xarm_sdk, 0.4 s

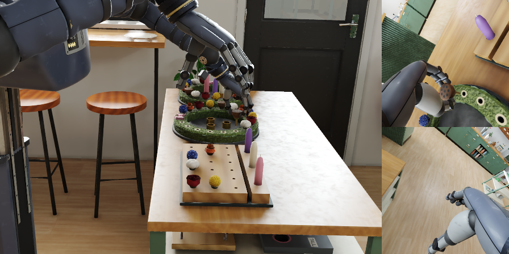R 500 -268 410, 0 0 -100, 100 0 0, 96, tips 15 -12 123, 21 106 124, 4 106 125, -13 107 122, -28 104 102. L 496 490 115, 4 20 -98, -97 22 0, 29, tips 15 -24 124, 24 -68 125, 6 -68 125, -10 -43 56, -22 -42 51. Base. Camera 603 -1109 640, -15 93 -34, 98 18 3
right.set_servo_cartesian([500.4, -267.8, 410.5, -180.0, 0.0, 90.0])
right.set_gripper_position(850)
right.move_thumb(15.0, -12.1, 123.1)
right.move_index(21.1, 105.7, 124.2)
right.move_middle(4.0, 106.3, 125.3)
right.move_ring(-12.5, 106.7, 121.6)
right.move_little(-28.1, 104.4, 102.2)
left.set_servo_cartesian([496.3, 490.1, 114.9, 179.9, 12.0, -103.0])
left.set_gripper_position(258)
left.move_thumb(15.0, -23.9, 124.1)
left.move_index(23.7, -67.7, 125.1)
left.move_middle(6.4, -68.4, 124.7)
left.move_ring(-9.8, -42.6, 56.5)
left.move_little(-22.0, -42.1, 51.1)
base.move(0.0, 0.0, 0.0)

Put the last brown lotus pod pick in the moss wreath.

right.set_servo_cartesian([500.3, -267.8, 410.5, -180.0, 0.0, 90.0])
right.move_thumb(14.9, -12.0, 123.1)
left.set_servo_cartesian([495.5, 489.1, 84.5, 179.8, 11.9, -103.0])
left.set_gripper_position(128)
left.move_thumb(15.4, -31.3, 123.0)
left.move_index(23.4, -64.5, 124.4)
left.move_middle(6.4, -65.2, 123.9)
left.move_ring(-9.9, -42.1, 57.3)
left.move_little(-21.7, -42.1, 51.0)
base.move(-0.1, 0.0, 0.0)
